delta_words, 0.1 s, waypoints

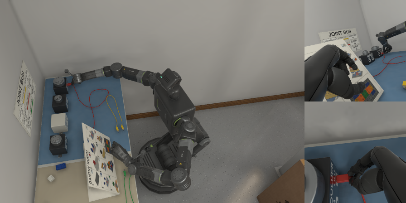R -614 1615 1406, -56 83 -3, 24 19 95, 0, tips 12 39 124, 24 52 126, 6 51 125, -10 43 56, -22 42 51. L -184 1498 782, -37 62 70, 64 71 -29, 18, tips 15 -24 124, 15 -70 125, 6 -43 74, -10 -40 66, -21 -39 60. Base. Camera 1652, 3 79 61, 100 -3 0

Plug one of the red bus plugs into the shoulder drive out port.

R right 3 ccw 7t508535481i495480491m498483489r500500500l500500500 L left 2 down 1 tipaway 0 open 1t500500500i500501500m500500500r500500500l500500500 B500500501
